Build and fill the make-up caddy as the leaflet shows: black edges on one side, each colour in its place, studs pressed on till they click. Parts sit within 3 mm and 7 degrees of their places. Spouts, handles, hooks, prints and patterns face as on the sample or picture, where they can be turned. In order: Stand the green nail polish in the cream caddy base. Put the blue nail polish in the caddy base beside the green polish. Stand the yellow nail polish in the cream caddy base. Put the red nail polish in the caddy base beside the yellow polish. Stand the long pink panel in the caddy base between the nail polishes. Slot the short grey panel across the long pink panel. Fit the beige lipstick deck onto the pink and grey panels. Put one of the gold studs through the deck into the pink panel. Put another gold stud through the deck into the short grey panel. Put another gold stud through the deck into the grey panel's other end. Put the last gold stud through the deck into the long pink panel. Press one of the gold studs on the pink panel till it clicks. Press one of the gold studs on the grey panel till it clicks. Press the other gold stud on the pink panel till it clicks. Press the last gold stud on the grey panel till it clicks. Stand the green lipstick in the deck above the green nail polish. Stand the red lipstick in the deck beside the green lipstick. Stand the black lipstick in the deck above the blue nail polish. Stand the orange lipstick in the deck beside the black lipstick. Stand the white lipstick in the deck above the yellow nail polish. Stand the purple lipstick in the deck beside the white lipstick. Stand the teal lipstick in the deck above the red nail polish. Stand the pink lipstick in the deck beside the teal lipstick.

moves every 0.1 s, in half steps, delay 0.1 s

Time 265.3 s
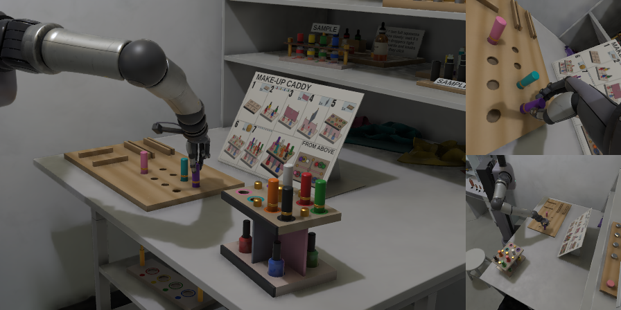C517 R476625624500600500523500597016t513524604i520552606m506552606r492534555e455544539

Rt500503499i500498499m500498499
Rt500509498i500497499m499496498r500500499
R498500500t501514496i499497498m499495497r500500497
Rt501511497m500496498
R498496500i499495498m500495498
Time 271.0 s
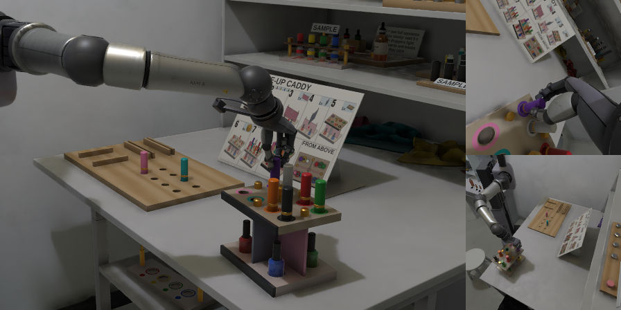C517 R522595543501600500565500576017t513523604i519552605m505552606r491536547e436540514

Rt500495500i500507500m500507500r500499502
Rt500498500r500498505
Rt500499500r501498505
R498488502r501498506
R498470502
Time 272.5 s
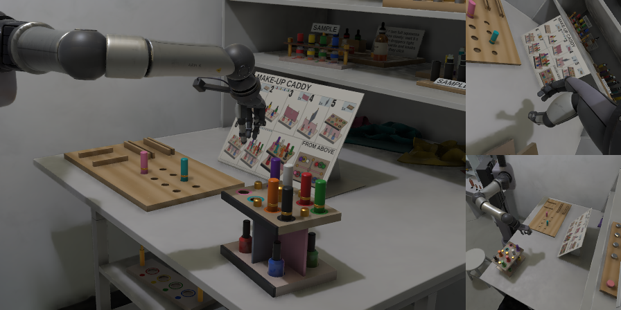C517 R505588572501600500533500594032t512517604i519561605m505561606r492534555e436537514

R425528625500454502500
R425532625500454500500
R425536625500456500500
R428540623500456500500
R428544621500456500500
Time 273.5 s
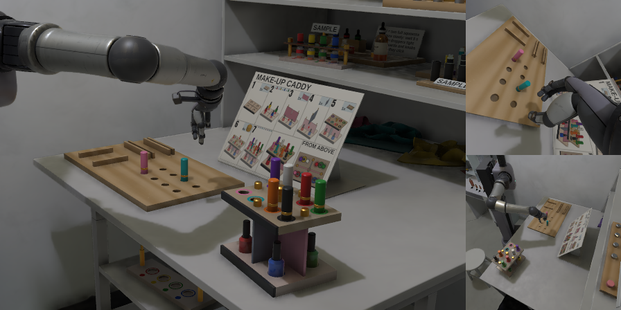C517 R476605621500600500471500596032t512517604i519561605m505561606r492534555e455543538

R446562587500468500500
R464554560
R480542531500488500500
R491526513
hold
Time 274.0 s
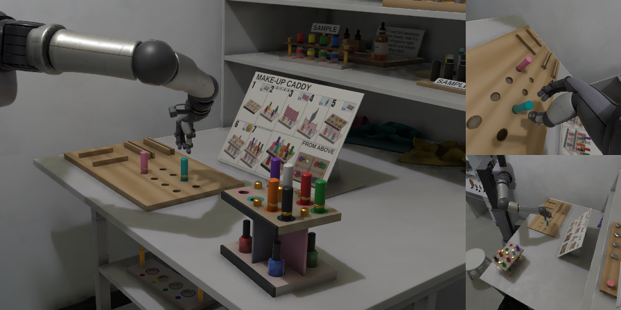C517 R468616635500600500455500589032t512517604i519561605m505561606r492534555e460546551

hold
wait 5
R498498498
hold
hold
hold
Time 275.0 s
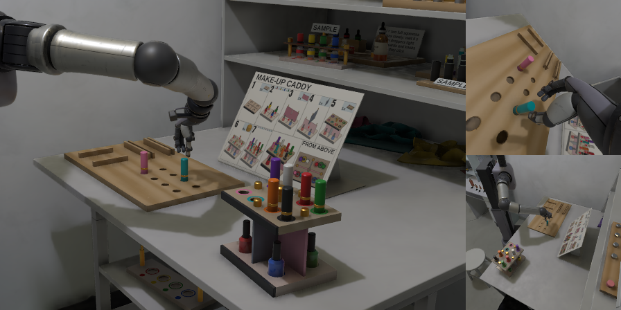C517 R468617635500600500454500589032t512517604i519561605m505561606r492534555e460546551

R496514500
R496528500t500501500i500499500m500499500
R496538500t501505499i500497499m500497499
R498538500t500503500i500496500m500496500
R498530500t500504500i500495500m500495500
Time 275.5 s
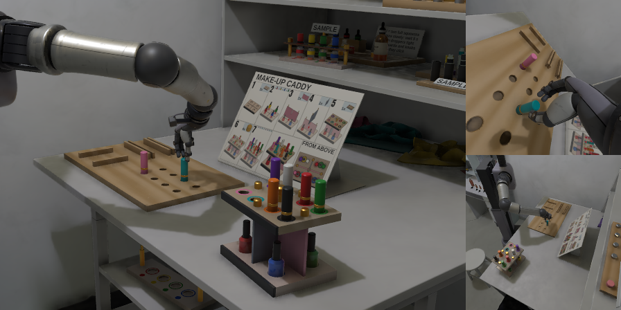C517 R468622635500600500454500589027t513520604i519559605m505559605r492534555e460547552

Rm500495500
R498508500t500503500i500495500m500495500
Rt500503500i500495500m500495500
Rt500504500i500495500m500495500
Ri500495500m500495500
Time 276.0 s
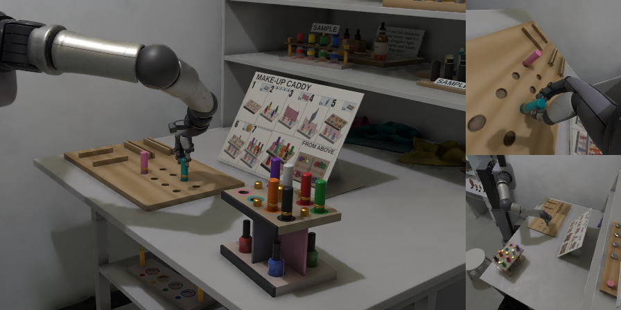C517 R468625635500600500454500589016t513523604i520552605m505552606r492534555e460548553

Rt500499500i500495500m500499500
Rt500501500i500499500m500499500
Rt500507498i500498499m500497498r500500499
Rt501513496i499497498m500495497r500500497
R498490500t501511497m500495498
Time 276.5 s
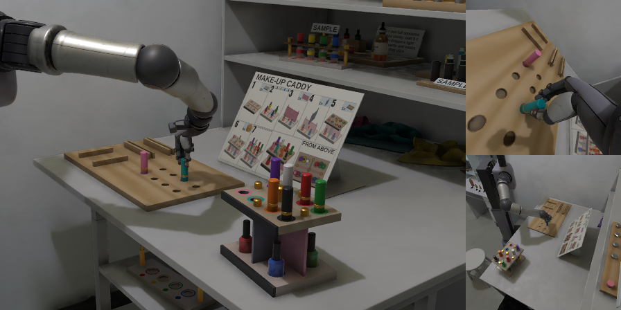C517 R468625635500600500454500589014t513524604i520550605m505550605r492534554e460548553

R498470500i499495498m500495498
R503450490500504500500r500500498
R510436473500510500500r500500498
R520428443500518500500r500500498
R532428414500526500500
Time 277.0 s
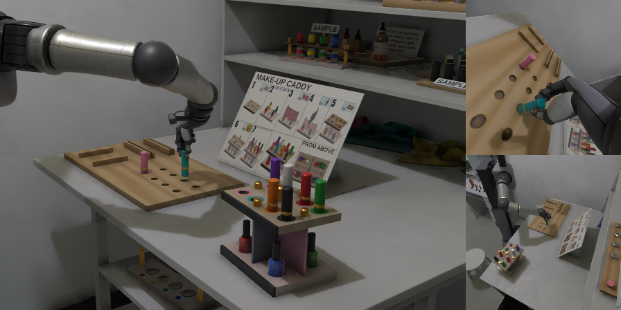C517 R470616632500600500458500591013t513525604i520550605m506551605r492534551e459545547

R539430392500532500500r500500498
R544434381500536500500e443474390
R547436375500538500500
R547440373500538500500r500501498
R549444371500538500500
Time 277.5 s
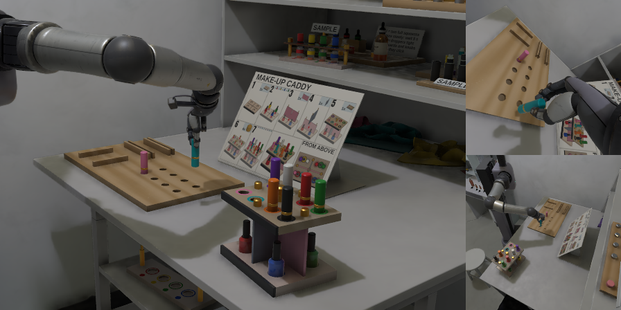C517 R479603608500600500482500598013t513525604i520550605m506551605r492534549e447540525

R549446371500540500500e429478427
R549450369500540502500
R549454369498540500500r500501499
R551456367498540500500
R551460367498540500500
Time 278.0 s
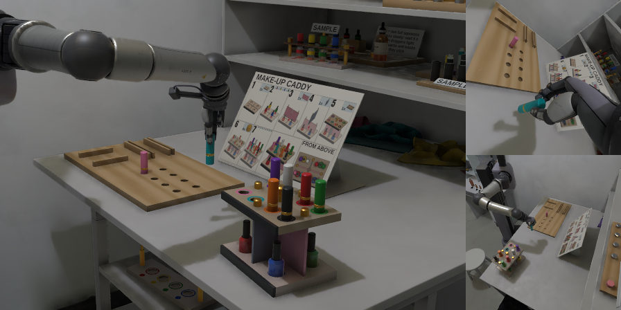C517 R489593581500600500510500600013t513525604i520550605m506551605r492536547e433537512

R553462365500542500500
R551466365500542500500
R551470365500542500500
R551474365500542500500
R553476365500542500500
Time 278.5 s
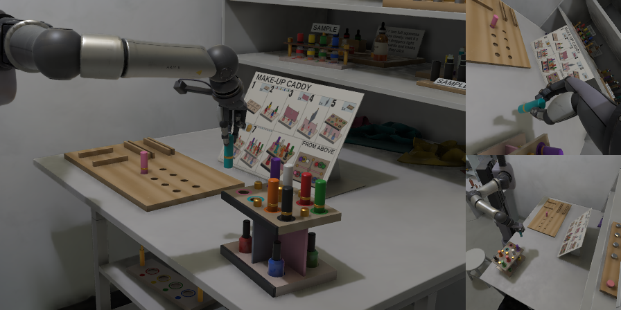C517 R500586553500600501538499592013t513525604i520550605m506551605r492536547e424536506

R553480363498542500500
R551490369498540500500
R546502379498536500500
R537518404498530500500t501511497i499494498m499493497
R524530439t501513497i499493498
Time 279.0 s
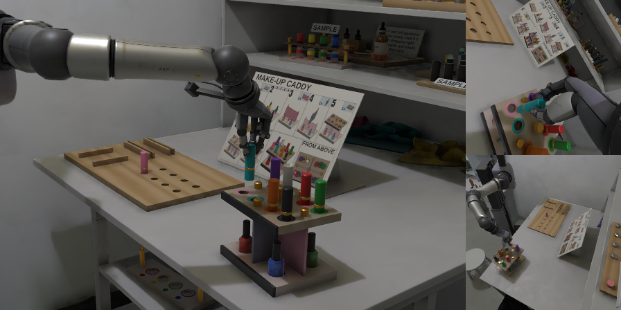C517 R510585528500600501561500579013t513525604i520550605m505550605r492536547e424536506

R512530471498510500500m499492497
R505522490t502514496m500493497
hold
hold
hold
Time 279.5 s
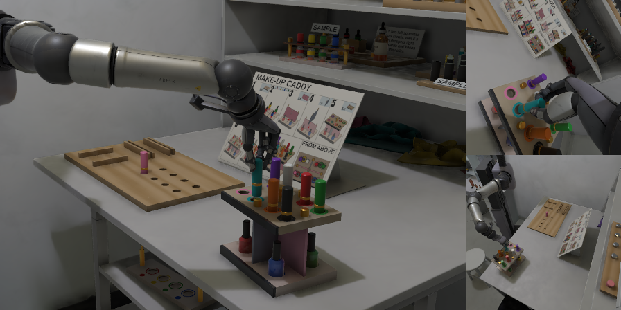C517 R512589523500600500565500576012t514525604i520550605m505550605r492536547e425538507

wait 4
R500498504
hold
hold
R498502504
R498506504t500514496
R496510504
R498512504498500500500
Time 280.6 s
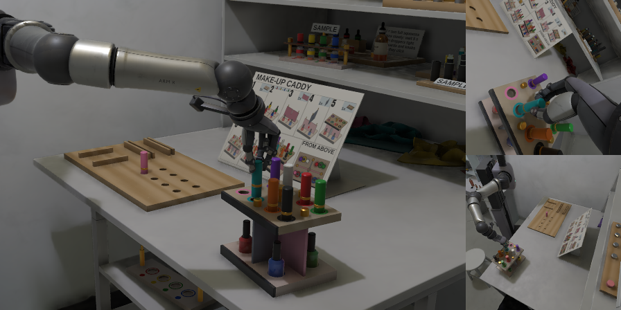C517 R511590524500600500565500576012t513525604i520550605m505550605r492536547e425538507

R498512504
R500512504
R498514504
R498514504
R498512504
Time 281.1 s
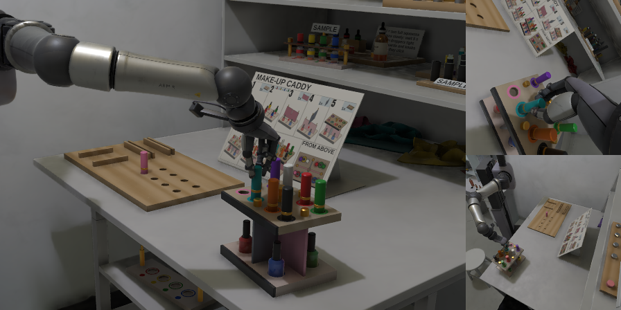C517 R511594524500600499565501576012t513525604i520550605m505550605r492536547e425539507

R500508502
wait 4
Rt501513496
Rt500506498i499497499m500497499
R498498504t500499500i500501500m500501500
Rt500498500i500502500m500502500
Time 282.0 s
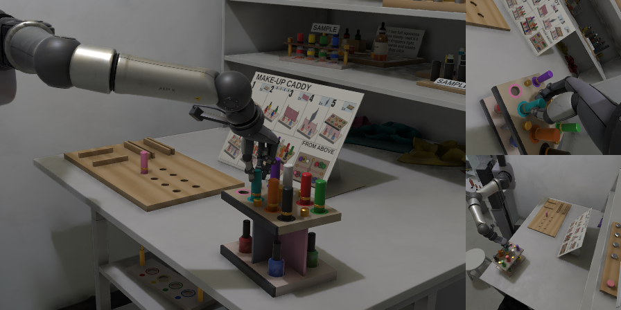C517 R511595524500600499565501576014t513524604i520550605m505551605r492536547e425539507

Rt500498500i500503500m500503500
R500498502t500497500i500504500m500504500
Rt500494500i500507500m500508500r500499503
Rt500496500r500499504
Rt500498500r500499504
Ri500502500r500499505
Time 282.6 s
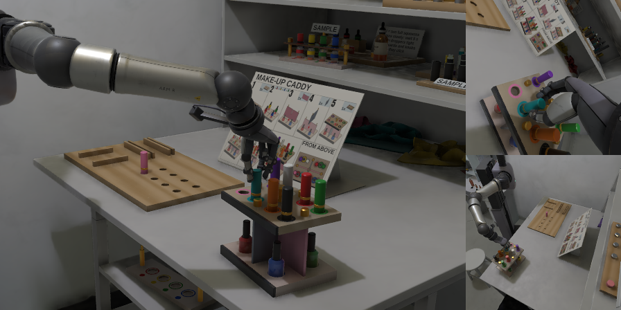C517 R511595524500600499565501576027t513518604i520558605m505559605r492535549e425539507

R498488502r500499505
R498470502
R493456512500498500500t500499500i500502500m500502500
R484450531500494500500r500500501
R470458560500486500500i500502500
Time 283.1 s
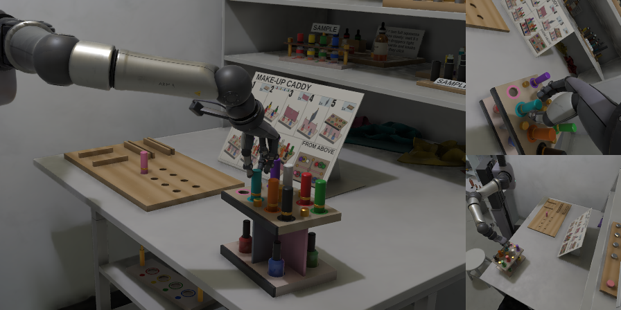C517 R511590524500600499564501577030t513518604i520560605m505561605r492534555e424537506

R456470591500476500500t500499500
R444482616500470500500
R437490628500466500500
R433498634500466500500e492496497
R431502634502466500500
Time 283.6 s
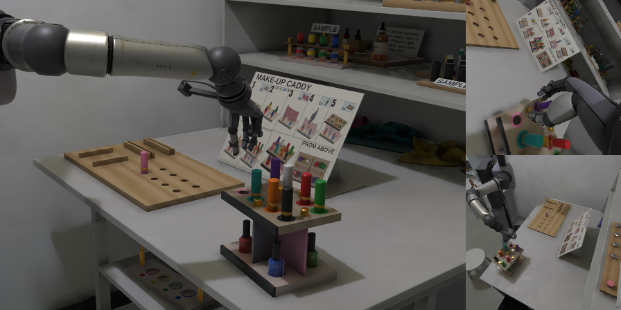C517 R502585544500600499550501587032t513517604i520562605m505562605r492534555e421533505

R429508634502464500500
R429510634502464500500
R427514631500464502500
R427516631500466502500
R425518631500466500500
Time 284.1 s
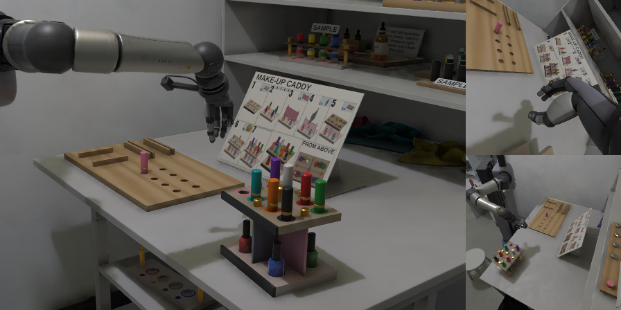C517 R488587570500600499527501596032t513517604i520562605m505562605r492534555e424533507

R425520629502466500500
R425524627502466500500
R425528625502466500500
R423532625500466500500
R423534625500466500500
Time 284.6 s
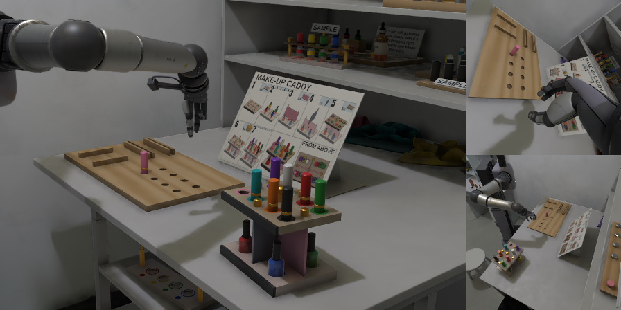C517 R473592596500600499504501600032t513517604i520562605m505562605r492534555e436534514

R421534625500466500500
R422536623502468500500
R422540621502468500500
R422544619502468500500
R422546619500468500500
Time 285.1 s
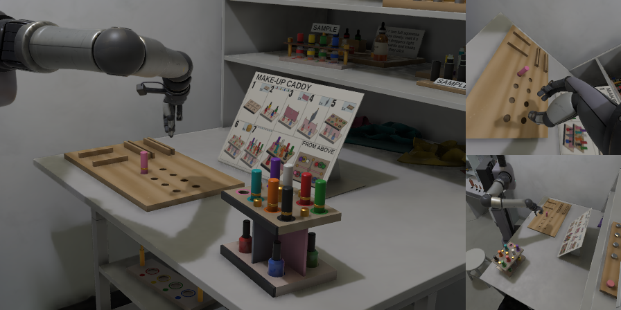C517 R458600621500600500480500598032t513517604i520562605m505562605r492534555e451539531

R420548617500468500500
R422550615500468500500
R427554607502470500500
R440556586502476500500
R458552557
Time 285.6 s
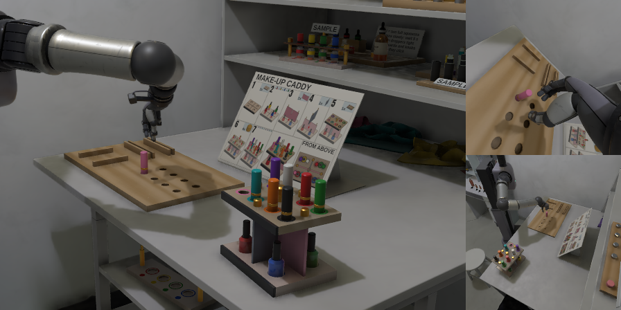C517 R443611644500600500459500591032t513517604i520562605m505562605r492534555e460548555

R476540530500492500500
R489524513
hold
R498504502
hold
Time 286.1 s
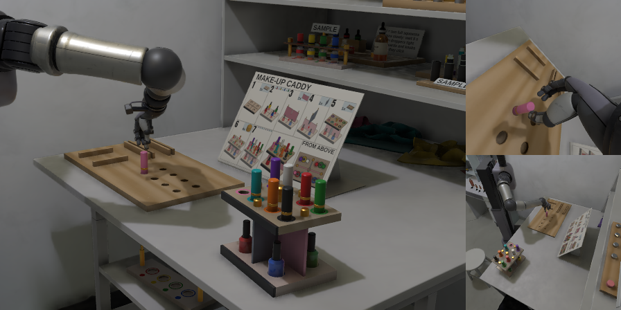C517 R439617650500600500455500589032t513517604i520562605m505562605r492534555e461551560

hold
R498500500
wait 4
R498498498
hold
hold
hold
R498514498
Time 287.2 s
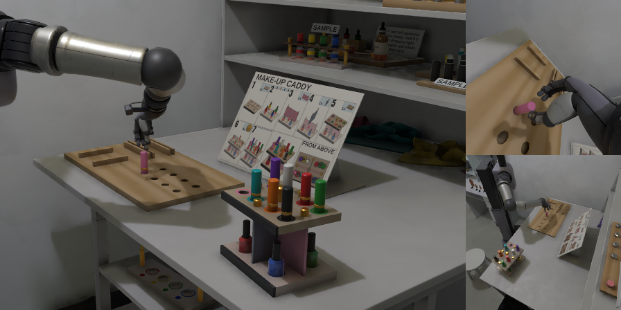C517 R439617649500600500455500589032t513517604i520562605m505562605r492534555e461551560

R496528498e498516500
R496538498t500505499i500497499m500497499
R498538500t500503500i500497500m500496500
R498528500t500504500i500495500m500495500
R498518500t500503500m500496500
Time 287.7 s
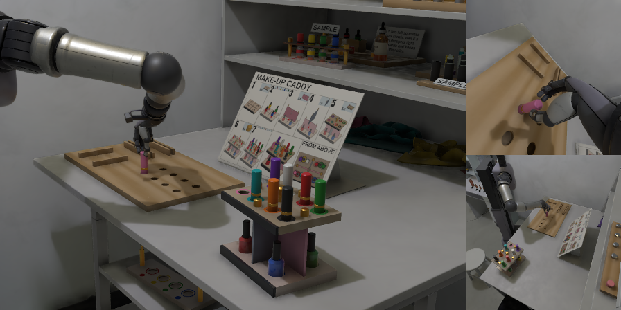C517 R439624649500600500455500589025t513520604i520559605m505558605r492534555e461554561

R498508500t500503500i500496500m500495500
Rt500503500i500495500m500495500
Rt500503500m500495500
Rt500503500i500495500m500495500
Rt500498500i500495500m500499500
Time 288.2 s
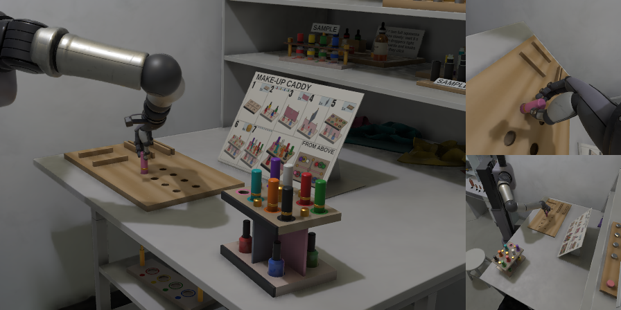C517 R439625649500600500455500589016t513524604i520552605m505552606r492534555e461554561

Ri500495500
Rt500501500i500499500m500498500
Rt501509498i499499499m500496498r500500499
R498490500t501511498i499499499m500495498r500500497
R498472500t500509498m500497498
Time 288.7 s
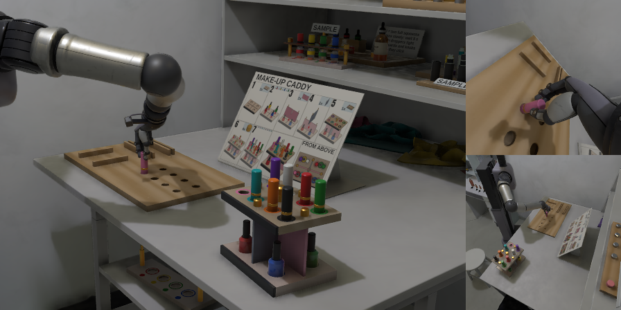C517 R439625649500600500455500589014t513524604i520550605m505551605r492534554e461554561

R505452490500502500500t500508498i500497499m500496499
R516436473500506500500t500509498i499496499m500495498r500500498
R530432448500510500500r500500498
R546430419500516500500t501510497i499495498m499494497r500500498
R559434400500520500500r500500498
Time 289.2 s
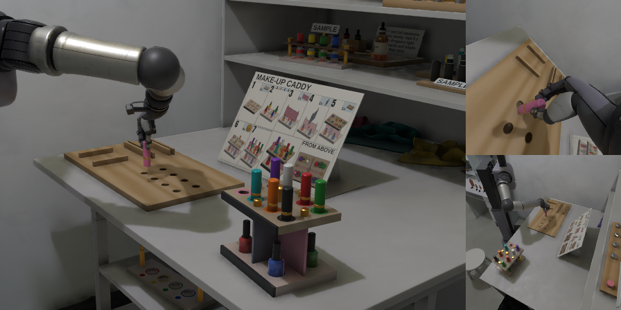C517 R443613642500600500459500591013t513525604i519550605m506551605r492534551e460548551

R566438388500524500500r500500498
R568442382500524500500t501512497i499494499m500493498r500500498
R568444380500524500500t501513496i499494498r500501498e434452385
R568448380500524500500m500493497e429454397
R570450380500526500500
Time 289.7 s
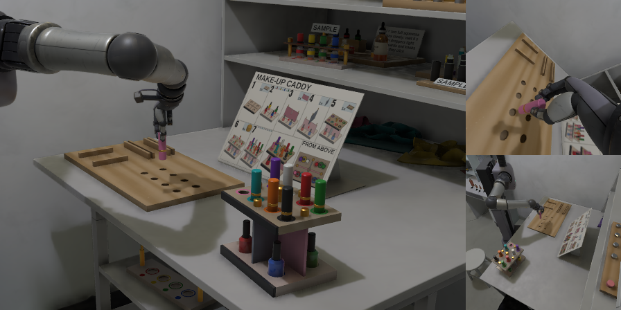C517 R457602618500600501475499597013t513525604i520550605m505551606r492535548e449538527

R570454378498526500500t501513496r500501499
R572456377498526500500
R570458376498526500500
R570462376500526500500
R570466376500526500500
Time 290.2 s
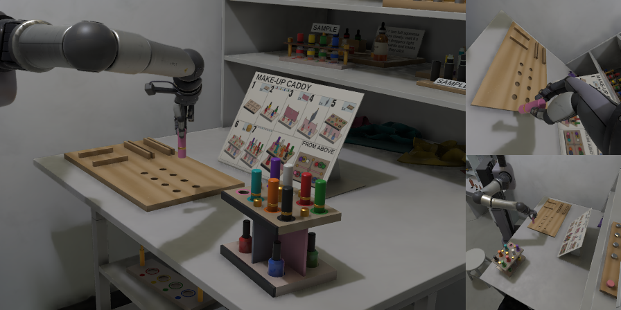C517 R471594596500600500491500600012t513525604i520550605m505551605r492536547e436534515

R573468375500526500500
R573472375500526500500
R571474372500526500500
R571478372498526500500
R571480372498526500500
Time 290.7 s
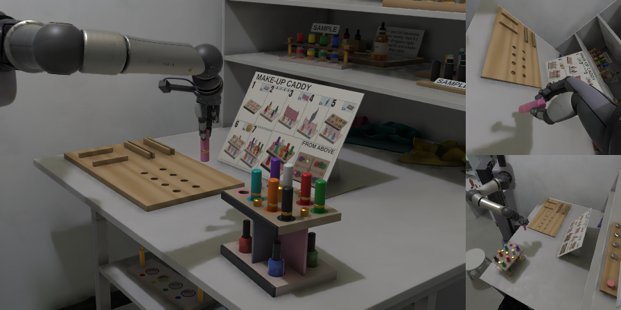C517 R487587567500600501511499599012t513525604i520550605m505551605r492536547e424534507

R571484372498526500500
R571488370498526500500
R568494376500526500500
R564502384500524500500
R552512407498520500500
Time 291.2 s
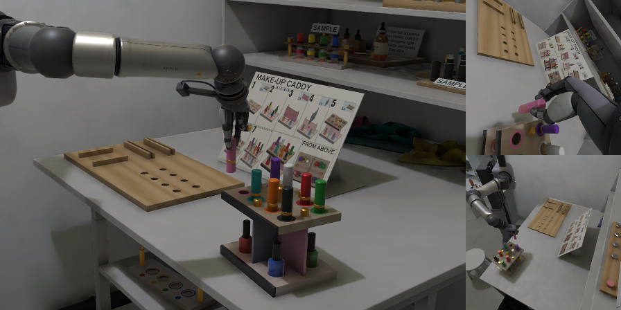C517 R501585541500600501529499596012t513525604i520550605m505551605r492536547e425536507

R534522440498514500500
R518524469
R507518490
hold
hold
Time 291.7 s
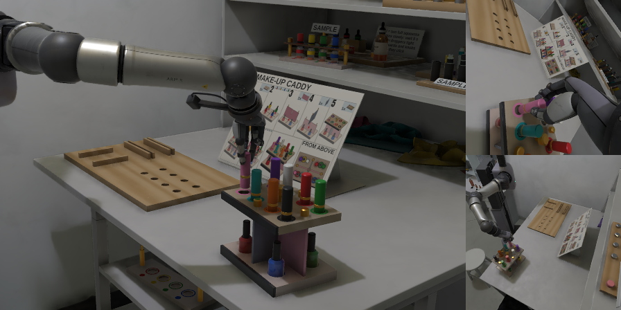C517 R506589533500600500535500594012t513525604i520550605m505551605r492536547e427537508

R498500502
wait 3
R500498502
hold
R500500504
R498506504498500500500
R498510506498500502500
